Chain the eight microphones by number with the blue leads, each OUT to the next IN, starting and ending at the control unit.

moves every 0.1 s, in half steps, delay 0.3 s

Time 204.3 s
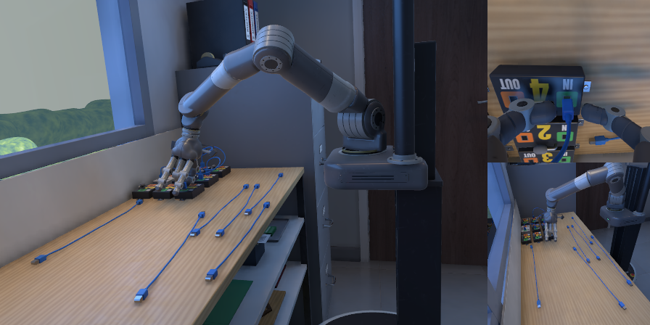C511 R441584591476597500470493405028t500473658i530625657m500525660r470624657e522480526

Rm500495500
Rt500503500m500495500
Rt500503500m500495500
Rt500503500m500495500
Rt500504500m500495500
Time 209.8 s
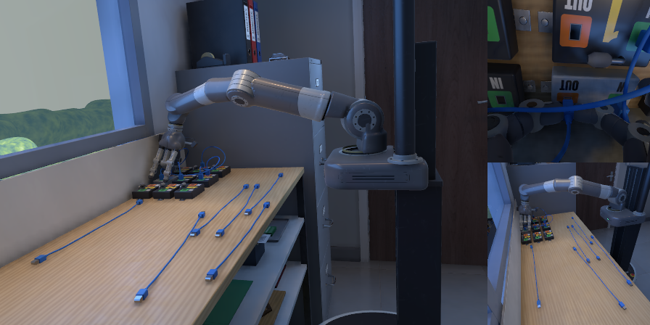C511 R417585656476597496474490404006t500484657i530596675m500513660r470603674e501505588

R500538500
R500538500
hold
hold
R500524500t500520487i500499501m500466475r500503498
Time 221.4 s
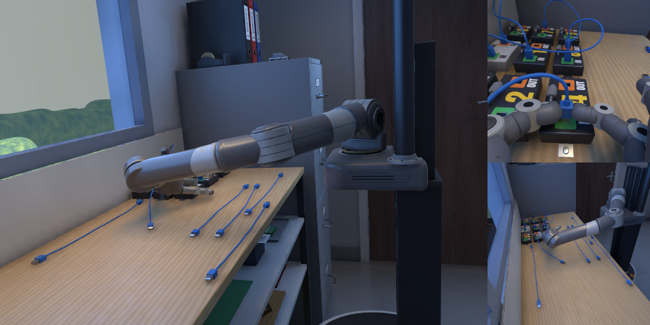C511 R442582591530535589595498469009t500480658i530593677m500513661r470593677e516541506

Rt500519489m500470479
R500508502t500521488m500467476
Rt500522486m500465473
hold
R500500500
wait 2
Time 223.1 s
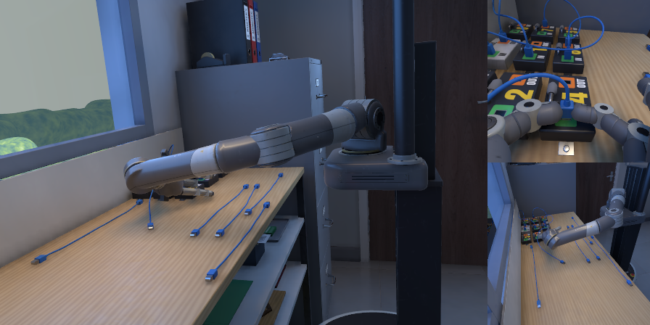C511 R442583591529536589595499469009t500480657i530594676m500513661r470594676e516541505

R500504502496500502500t500496500i500502499m500504499r500502499
R500498500492500503500t500493500i500515492m500508499r500515492
R500498500484500505500t500496500i500520489r500520489
R502498502471500508500t500501500i500517490m500504499r500517490
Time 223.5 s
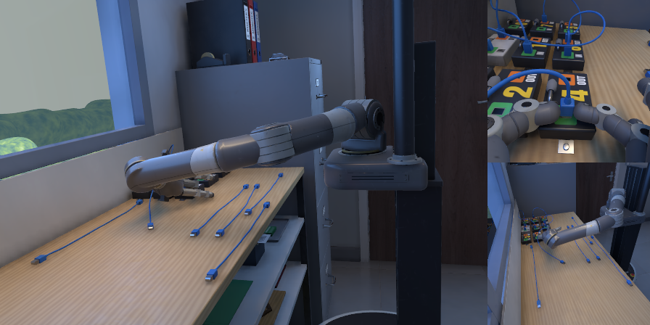C511 R442584592529539587595498469016t500477658i530594676m500516661r470595676e516540505

R502496504459500511500i500514490m500501500r500514490
R502494504449502513500i500512491r500511491
R502494504445502515500i500509493r500509493
R502496504443502514500i500505496
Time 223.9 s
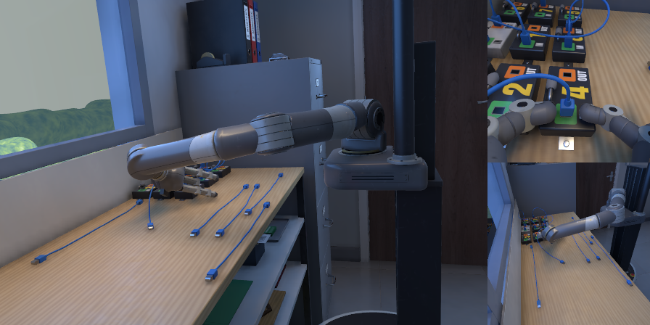C511 R442584592526558577595498469024t500475657i530615665m500523660r470615664e516529505

R502496504443502514500
R500498504441502514500i500501499
R502498504441502514500
R502498504447504513500
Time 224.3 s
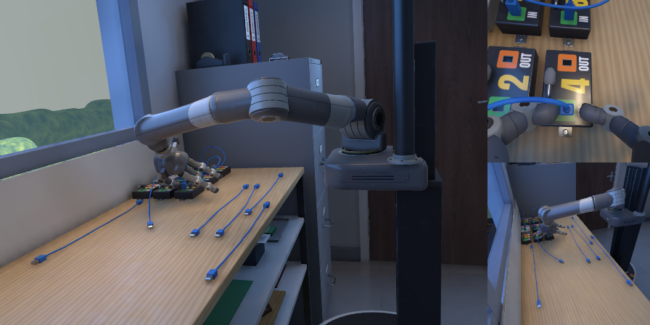C511 R442584592518589541595495469023t500476657i530624657m500523660r470624657e515507514

R500498502453504511500
R500498500465502508500
R500498502478500505500r500501500
R502500500488500501500
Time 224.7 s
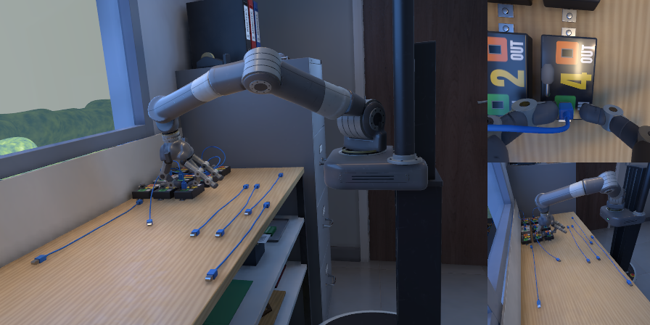C511 R442584591510599508595493470023t500476657i530624657m500523660r470624657e513490530

hold
R500500500
hold
hold
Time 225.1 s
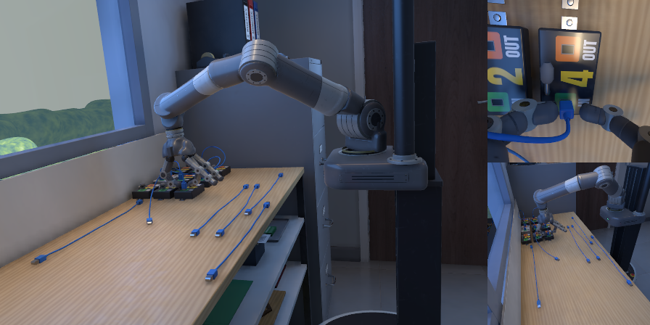C511 R442584591508600497595492470023t500476657i530624657m500523660r470624658e513487536

R500498502
R500494502
hold
hold
hold
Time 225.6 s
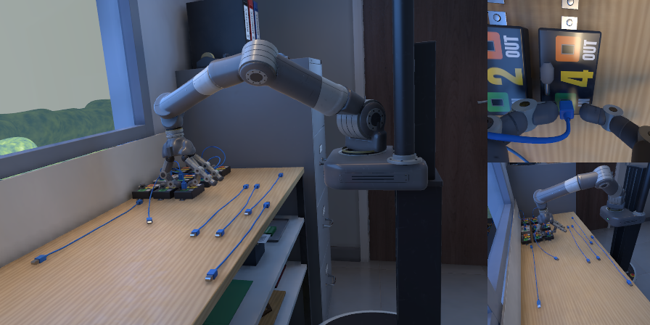C511 R442584591508600497595492470023t500476657i530624657m500523660r470624658e512487536

Rt500504500m500495500
hold
Rt500504500m500495500
Rt500499500m500495500
Rt500498500m500495500
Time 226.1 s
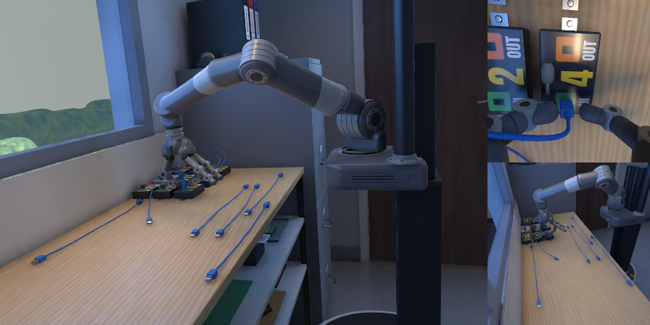C511 R442583591508600498595492470020t500478658i530624657m500520660r470624658e513487536

R500500500m500495500
Rt500505498i500499501m500493496r500500499
Rt500516492i500494505m500479486r500497502
Rt500524486i500493506m500468475r500494505
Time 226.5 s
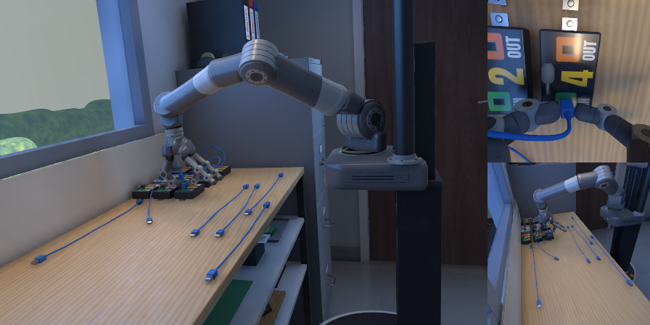C511 R442583591508600498595492470014t500478658i530624657m500515660r470624658e512487536

Rt500524485i500492506m500465472r500493505
R502496500t500524485i500492506r500494504
R502494500i500492506r500496503
R500484502t500525484i500492505m500465472r500499500
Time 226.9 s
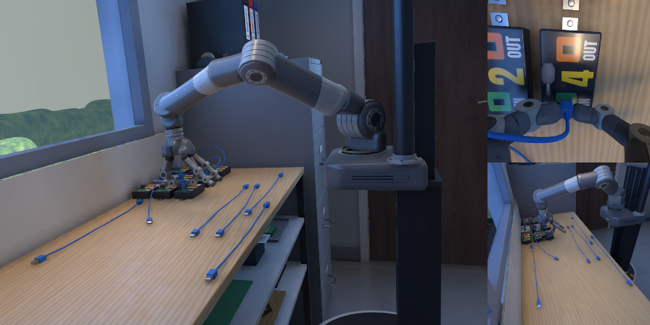C511 R442584591508600498595492470009t500480657i530619662m500513659r470616665e512487536

R500470502i500492505m500464472
R495454510i500492505m500464471r500501499
R489446519i500492505
R476444535i500492505m500463471
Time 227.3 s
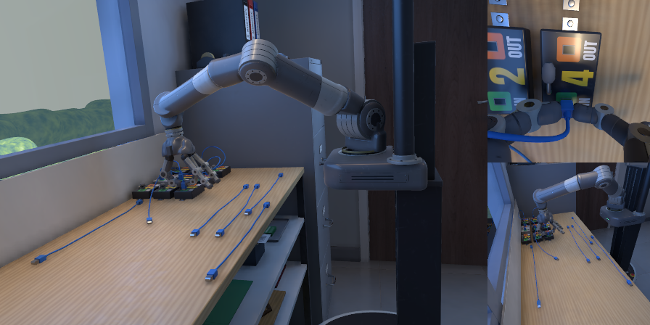C511 R442582591508600498595492470009t500481658i530609669m500513660r470606671e513486536

R465450552500500498500
R456472563500500496500
R452498569
R458520561498500498500
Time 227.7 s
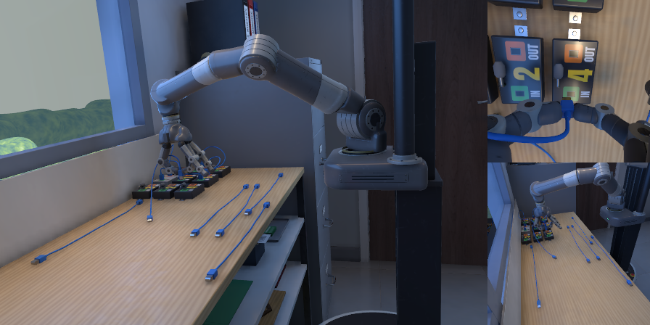C511 R438569597508600498595492470009t500481658i530600675m500513660r470603673e511484545

R469532548i500501499
R480534529
R491526511
R498514504i500498500
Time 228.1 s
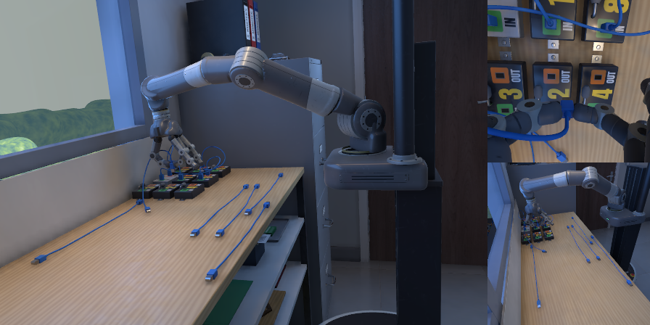C511 R428571612511599497595489470009t500481658i530598676m500513660r470603673e503493561

hold
Ri500497501
hold
hold
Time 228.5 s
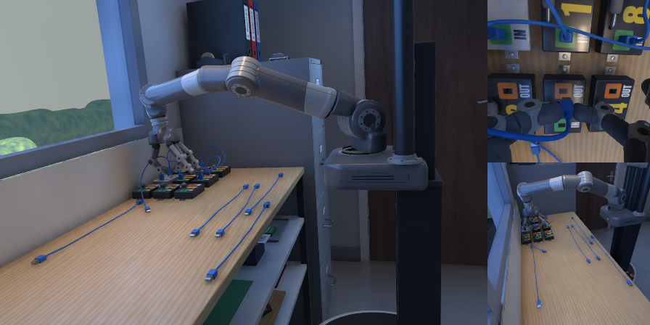C511 R427575614510599497595489470009t500481658i530596675m500513660r470603673e502496563

R500508500
R498516500500500502500
R498526500
R498530500502498502500
R500526500
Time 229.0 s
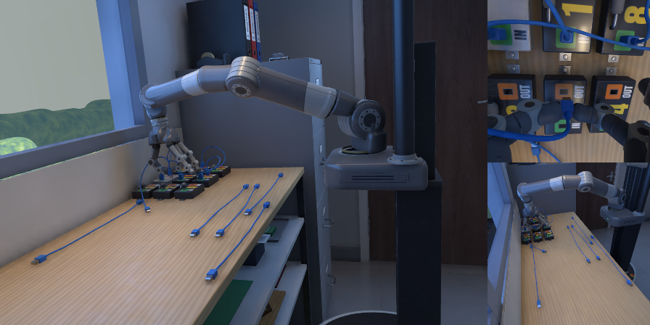C511 R427576614510599497595489470009t500481658i530595676m500513660r470603673e502496562

R500520500500500502500
R500514502
R500510500
hold
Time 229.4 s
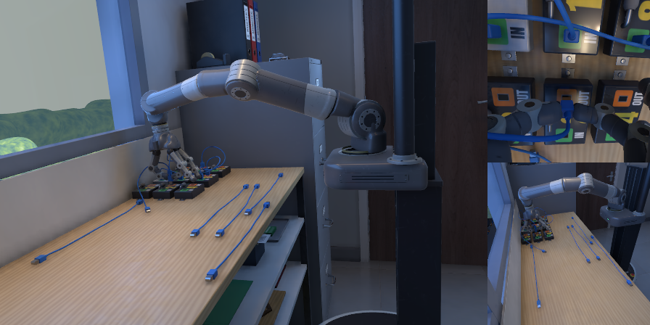C511 R426582614509600498595491471009t500481658i530595676m500513660r470603673e501498561

hold
hold
R500506500
R500510500
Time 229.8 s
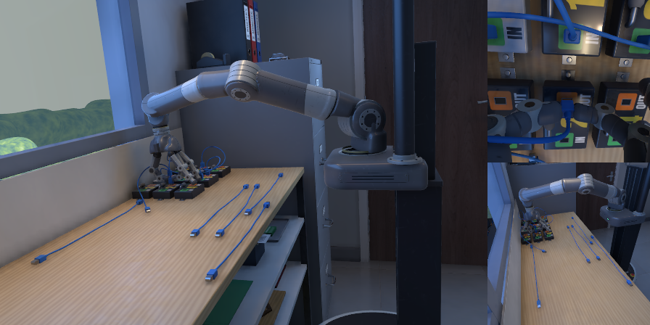C511 R426583614508600498595491471009t500481658i530595676m500514660r470603673e501499561

R500518500
R500524500
R500526500
R500526500
R500528500
R500530500
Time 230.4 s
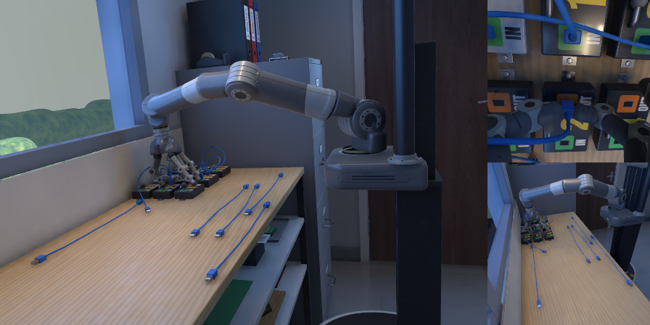C511 R426585614508600498595492471009t500482657i530595676m500514660r470603673e501499560

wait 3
R500520500t500521488i500502499m500466476r500505497
R500510500t500508495i500513493m500483489r500516489
R500508500t500493501i500522487m500506499r500519486
R500506500t500486503i500521487m500515501r500512490
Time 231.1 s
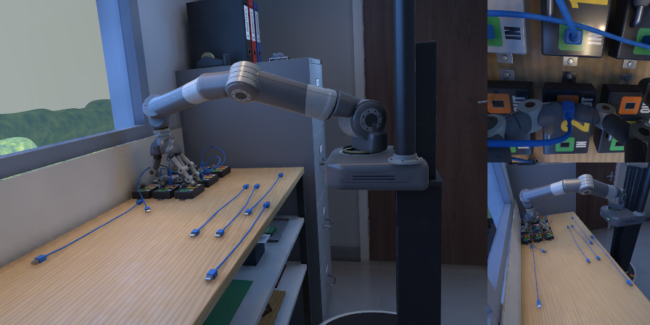C511 R426585614507600498595493471009t500482656i530595676m500515659r470603673e501499560

R500498500t500484504i500515490m500517502
R500486500t500489502i500510492r500505496
R500470498t500495500i500506495m500504501r500504497
R500458496t500500499
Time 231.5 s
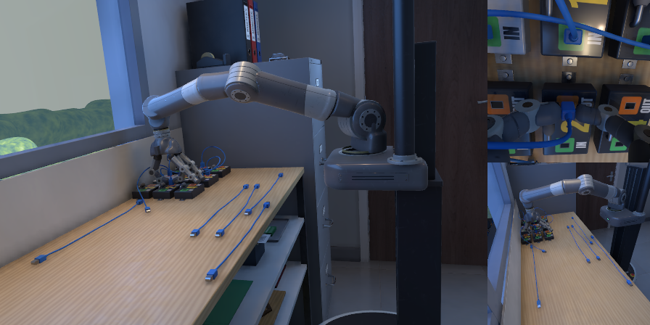C511 R426586614508600498595492471025t500474658i530617663m500523659r470618663e501500560

R499446488498496500500i500504496m500499500r500505496
R495438478496494500500i500502498r500505496
R492440463492490501500i500502498
R491452447490486503500i500503497
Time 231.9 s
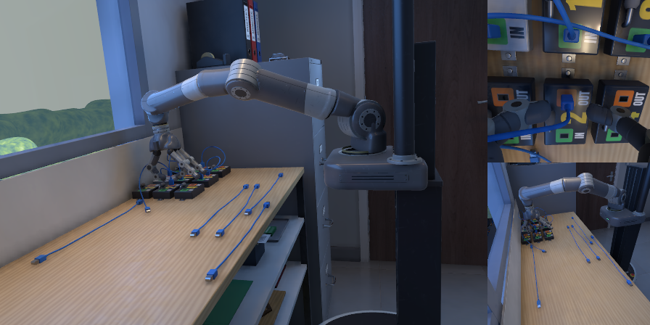C511 R426578613508600498595491471040t500467658i530623659m500530661r470620661e503495561

R490468433488482503500
R487482423484478503500
R483494419482476501500
R483500417484476501500
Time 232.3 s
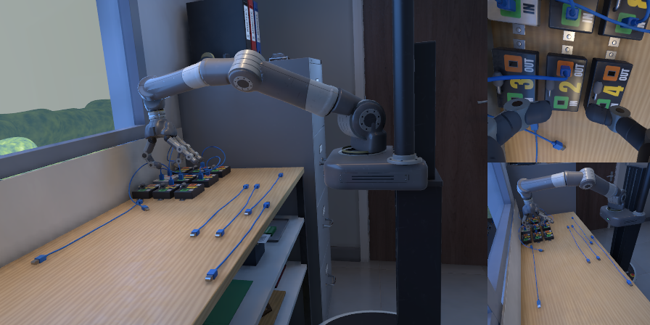C511 R425566604507599492598492481039t500468658i530622659m500530660r470624657e506489560

R485504415484478503500
R485508417482478501500
R487520427484478499500
R488538437486482499500
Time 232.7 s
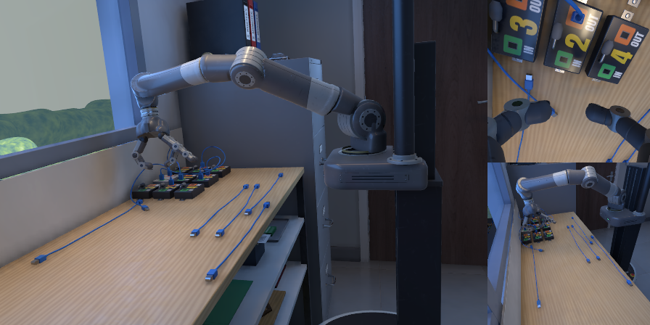C511 R420565583507598480600493502039t500468658i530622659m500530660r470625657e506489558

R489556445488486499500e485538487
R491564453490488499500
R494564466492490499500
R496554476494494502500
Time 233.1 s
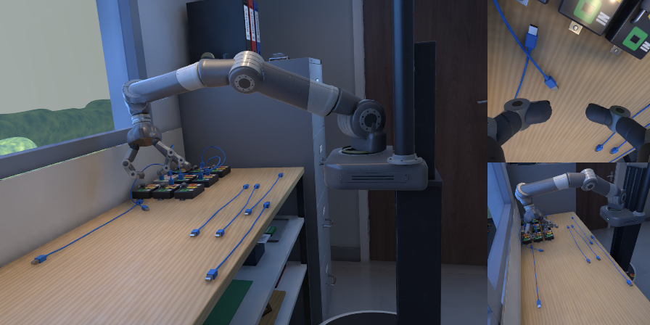C511 R418571569511595472599493516039t500468658i530622659m500530660r470625657e503496557

R499536486496496502500
R498522494
R500510498
R500502500
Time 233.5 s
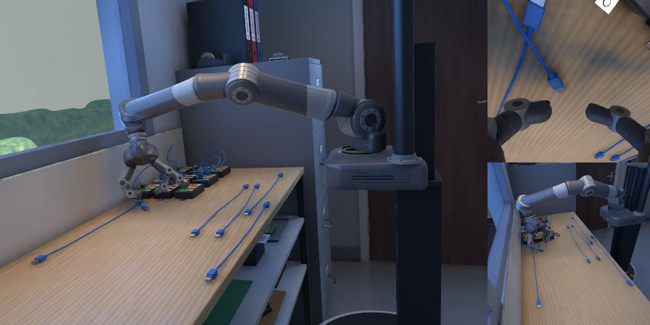C511 R416585562513594468597494523039t500468658i530622659m500530660r470625657e500502555

hold
hold
R483506511
R469510518
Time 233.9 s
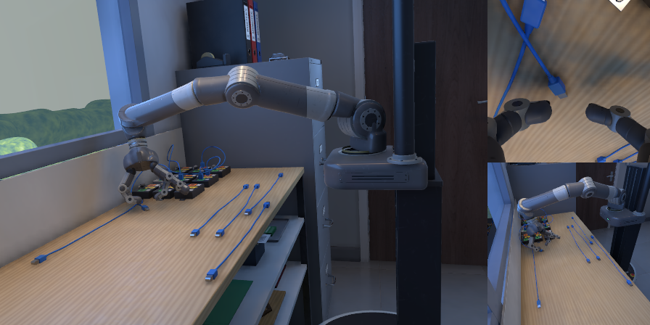C511 R416586561513594468597494523039t500468658i530622659m500530660r470625657e500503555

R477510517
R492504505
hold
R500498500500500500500
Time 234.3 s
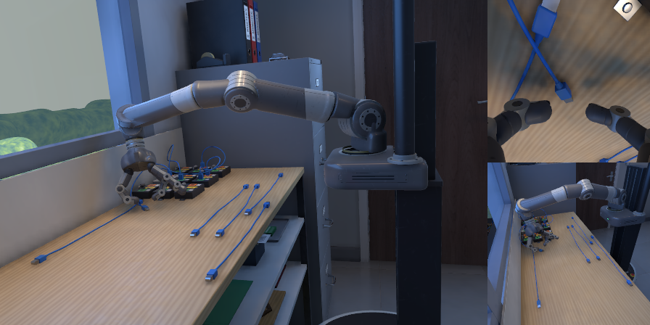C511 R412587564513594468597494523039t500468658i530622659m500530660r470625657e497509561

hold
R500500500
R500502500t500504500i500502498m500496500
R500514500t500505500m500495500
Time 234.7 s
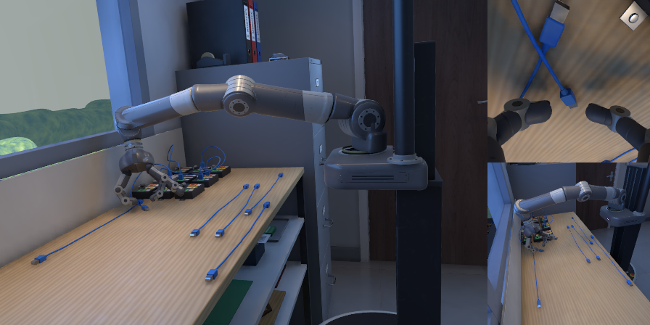C511 R412587564514594468597494523039t500468658i530622659m500530660r470625657e497510561

R500526500m500495500
R500528500t500503500i500503497m500495500
R500522500t500503500m500495500
R500512500m500495500
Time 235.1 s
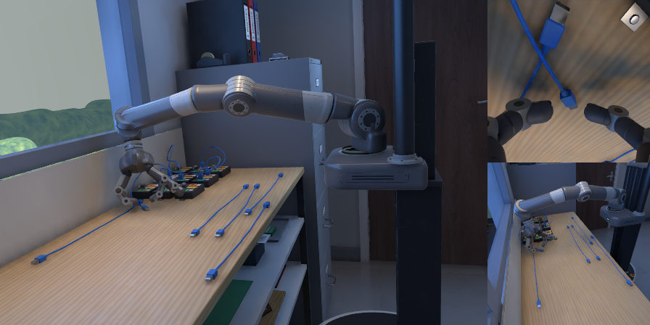C511 R412590564514594468597494523032t500471658i530621660m500526660r470625657e497511561

Rt500503500m500495500
Rt500503500m500495500
Rt500503501m500495500
Rt500504501m500495500
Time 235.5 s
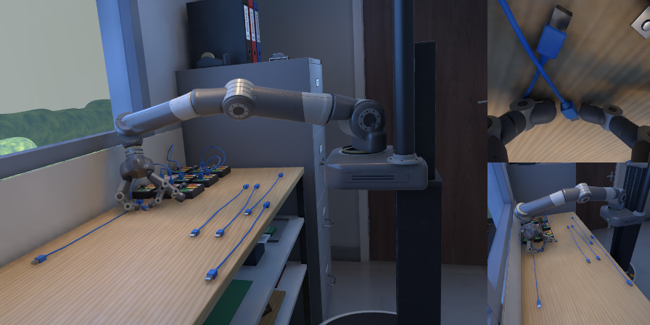C511 R412593564513594468597494523023t500474658i530621660m500521660r470625657e497512561

Rm500495500
Rt500503498m500493496r500499501
Rt500511494i500499500m500481487r500495504
Rt500518489i500496503m500471478r500493506
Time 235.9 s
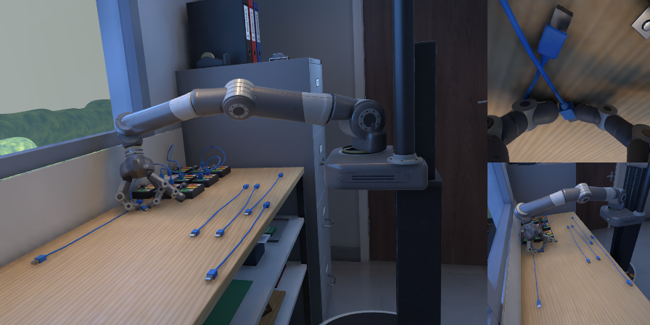C511 R412593564513594468597494523016t500477658i530621660m500516661r470625657e497512561

R502504500t500520488i500493506m500470477r500493506
Rt500521489i500491507m500469478r500492506
R498502500i500491507m500468478r500492506
R498496498i500490507m500468477r500492506
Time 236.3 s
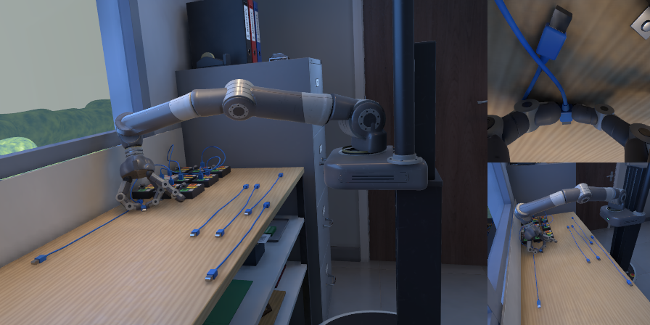C511 R412593564514594469597493523010t500479656i530619662m500513658r470620661e497513561

R500486500t500520488r500492505
R504468504506502504500i500491506r500492505
R509454509516506507500i500492505r500494504
R519442513528510508500t500518489i500492505m500470479r500493504
